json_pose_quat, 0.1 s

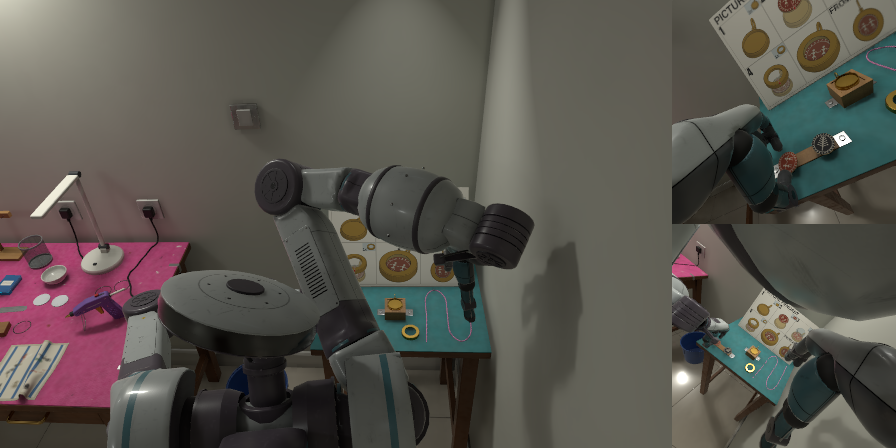R 330 -387 382, 0 0 -100, 100 0 0, 119, tips 21 -14 152, 30 130 154, 6 130 155. L 566 -109 25, 0 1 -100, -100 6 0, 21, tips 24 -29 133, 25 -87 135, 8 -54 93. Base. Camera -424 -147 1145, 80 0 -60, -6 -100 -8
{"right": {"position": [0.330, -0.387, 0.382], "rotation": [0.001, -0.707, -0.707, 0.000], "gripper": 0.119, "thumb": [0.021, -0.014, 0.152], "index": [0.030, 0.130, 0.154], "middle": [0.006, 0.130, 0.155]}, "left": {"position": [0.566, -0.109, 0.025], "rotation": [0.004, -0.686, 0.728, 0.004], "gripper": 0.021, "thumb": [0.024, -0.029, 0.133], "index": [0.025, -0.087, 0.135], "middle": [0.008, -0.054, 0.093]}, "base": [0.000, 0.000, 0.000]}

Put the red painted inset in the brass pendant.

{"left": {"position": [0.567, -0.112, 0.015], "rotation": [0.004, -0.686, 0.728, 0.002]}}
